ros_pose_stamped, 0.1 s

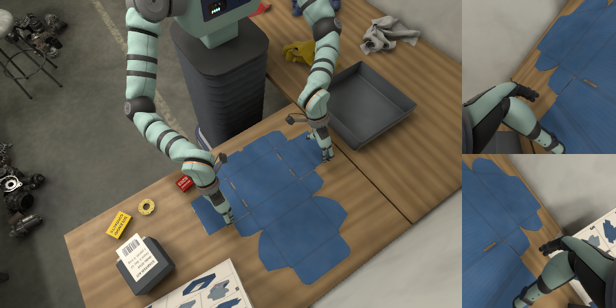R 569 -352 925, -10 -7 -99, 99 0 -10, 81, tips 13 -10 103, 18 89 104, 3 90 105. L 566 32 908, -10 7 -99, -99 0 10, 81, tips 13 10 103, 18 -89 104, 3 -89 105. Base. Camera 790 -398 1710, -41 19 -89, 53 84 -6
right_pose: {position: {x: 0.5693, y: -0.3516, z: 0.9250}, orientation: {x: -0.704, y: -0.707, z: 0.060, w: 0.013}}
right_gripper: {position: 0.0806}
right_thumb: {thumb_x: 0.0127, thumb_y: -0.0104, thumb_z: 0.1033}
right_index: {index_x: 0.0178, index_y: 0.0891, index_z: 0.1042}
right_middle: {middle_x: 0.0034, middle_y: 0.0897, middle_z: 0.1052}
left_pose: {position: {x: 0.5656, y: 0.0319, z: 0.9079}, orientation: {x: 0.704, y: -0.708, z: -0.059, w: 0.013}}
left_gripper: {position: 0.0806}
left_thumb: {thumb_x: 0.0127, thumb_y: 0.0103, thumb_z: 0.1033}
left_index: {index_x: 0.0178, index_y: -0.0890, index_z: 0.1043}
left_middle: {middle_x: 0.0035, middle_y: -0.0895, middle_z: 0.1053}
base: {forward: 0.0000, left: 0.0000, turn_left: 0.000}

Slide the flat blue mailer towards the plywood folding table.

right_pose: {position: {x: 0.5693, y: -0.3517, z: 0.9249}, orientation: {x: -0.704, y: -0.708, z: 0.060, w: 0.013}}
right_thumb: {thumb_x: 0.0126, thumb_y: -0.0103, thumb_z: 0.1033}
right_index: {index_x: 0.0178, index_y: 0.0890, index_z: 0.1043}
right_middle: {middle_x: 0.0034, middle_y: 0.0896, middle_z: 0.1053}
left_pose: {position: {x: 0.5696, y: 0.0247, z: 0.9042}, orientation: {x: 0.704, y: -0.707, z: -0.064, w: 0.012}}
base: {forward: 0.0000, left: 0.0001, turn_left: 0.000}
